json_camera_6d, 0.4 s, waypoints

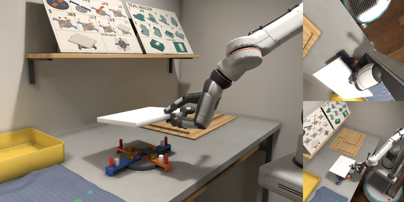R 61 44 810, -86 16 48, 19 98 2, 0, tips 21 55 176, 23 85 177, 9 64 89, -15 61 79, -31 60 72. Base. Camera 358, 0 -98 -18
{"arm": {"position": [0.061, 0.044, 0.810], "rotation": [0.471, -0.113, 0.875, 0.191, 0.981, 0.024], "gripper": 0.000, "thumb": [0.021, 0.055, 0.176], "index": [0.023, 0.085, 0.177], "middle": [0.009, 0.064, 0.089], "ring": [-0.015, 0.061, 0.079], "little": [-0.031, 0.060, 0.072]}, "base": [0.000, 0.000, 0.000]}

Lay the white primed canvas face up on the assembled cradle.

{"arm": {"position": [0.059, 0.049, 0.796], "rotation": [0.393, -0.109, 0.913, 0.206, 0.978, 0.028], "gripper": 0.000, "thumb": [0.026, 0.096, 0.156], "index": [0.029, 0.048, 0.160], "middle": [0.009, 0.063, 0.089], "ring": [-0.015, 0.061, 0.079], "little": [-0.031, 0.059, 0.072]}, "base": [0.000, 0.000, 0.000]}
